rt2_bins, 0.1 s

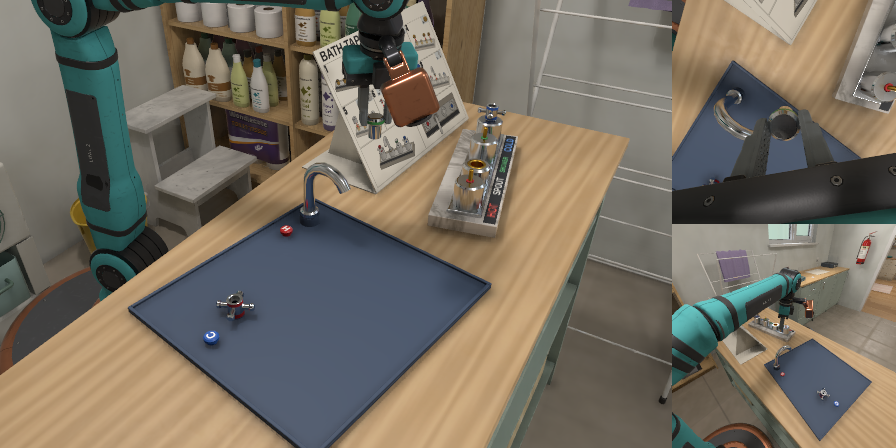R 611 -149 218, -3 14 -99, 98 17 -1, 30. Base. Camera 567 -1077 652, -2 82 -58, 100 2 -1

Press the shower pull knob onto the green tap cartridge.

0 145 142 125 128 126 151 206 128 128 128
